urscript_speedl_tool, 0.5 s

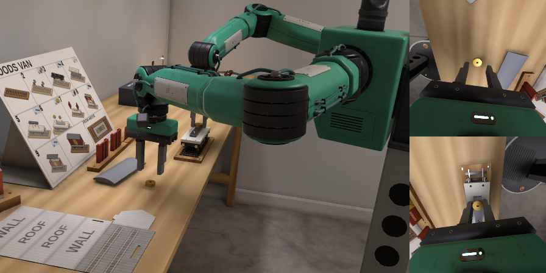R 14 387 1284, 1 100 0, 100 -1 -9, 24. L -96 412 972, 0 100 1, -95 0 31, 41. Base. Camera 463, 3 32 95, 100 -8 0

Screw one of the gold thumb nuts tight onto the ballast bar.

speedl(in_tool([0.000, -0.001, 0.000, 0.00, 0.00, -1.28]), a=5) # right
rq_move(165) # right
speedl(in_tool([0.000, 0.000, 0.000, 0.00, 0.00, 0.00]), a=5) # left
rq_move(159) # left
set_base([0.000, 0.000, 0.000])
